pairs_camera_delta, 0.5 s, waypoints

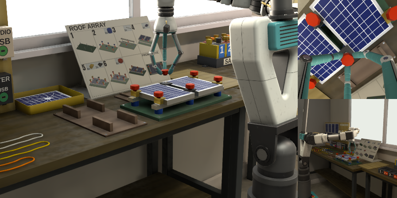R 60 -103 1826, 0 96 29, -87 -14 47, 25, tips 0 -17 199, 16 10 199, -17 10 199. Base. Camera 525, 0 -96 -29

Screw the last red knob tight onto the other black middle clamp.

position x=+2 y=+6 z=-1 rotation rx=-0.2 ry=-10.0 rz=-3.0 grip=-15 thumb thumb_x=+0 thumb_y=+18 thumb_z=-6 index index_x=-23 index_y=-15 index_z=-10 middle middle_x=+23 middle_y=-15 middle_z=-9 | base forward=+0 left=+0 turn_left=+0.0
